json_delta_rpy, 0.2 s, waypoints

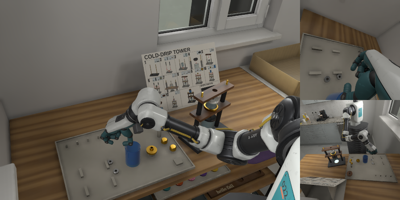R 477 -349 136, -1 0 -100, 99 11 -1, 20, tips 17 21 106, 17 68 107, 6 44 74, -10 40 65, -21 39 60. Base. Camera 248 269 825, 15 -79 -60, -98 -21 4

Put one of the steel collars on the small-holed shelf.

{"arm": {"position": {"x": 4.4, "y": 10.4, "z": -42.6}, "rotation": {"roll": -0.1, "pitch": -0.5, "yaw": 6.0}, "grip": 0.19, "thumb": {"thumb_x": 0.3, "thumb_y": 2.3, "thumb_z": 0.4}, "index": {"index_x": -0.5, "index_y": 0.6, "index_z": 0.5}, "middle": {"middle_x": 0.0, "middle_y": 0.0, "middle_z": -0.2}, "ring": {"ring_x": -0.1, "ring_y": 0.0, "ring_z": 0.1}, "little": {"little_x": 0.3, "little_y": 0.0, "little_z": 0.0}}, "base": {"forward": -0.1, "left": 0.0, "turn_left": 0.0}}
